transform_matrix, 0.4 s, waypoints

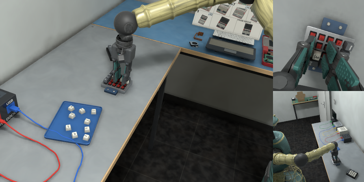R 787 -204 51, 0 1 -100, 99 12 0, 25. Camera 339 600 670, 34 -73 -60, -87 -48 10
matrix: -0.125 0.992 0.003 0.787 0.992 0.125 0.005 -0.204 0.005 0.004 -1.000 0.051; gripper: 0.025

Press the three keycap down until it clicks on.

matrix: -0.124 0.992 0.003 0.771 0.992 0.124 0.005 -0.205 0.005 0.004 -1.000 0.055
